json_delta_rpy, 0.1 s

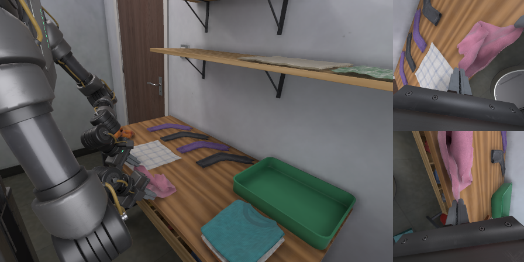R 357 -82 50, 70 16 -70, 68 15 71, 2. L 346 73 101, 63 14 -76, -62 -51 -60, 2. Base. Camera 183 -663 585, 47 78 -41, 87 -49 5

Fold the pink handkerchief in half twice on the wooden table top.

{"right": {"position": {"x": 0.7, "y": -6.2, "z": 6.8}, "rotation": {"roll": -0.1, "pitch": 0.8, "yaw": -0.2}, "grip": 0.01}, "left": {"position": {"x": -2.5, "y": 0.0, "z": 1.7}, "rotation": {"roll": -2.0, "pitch": -0.1, "yaw": 2.7}, "grip": 0.00}}
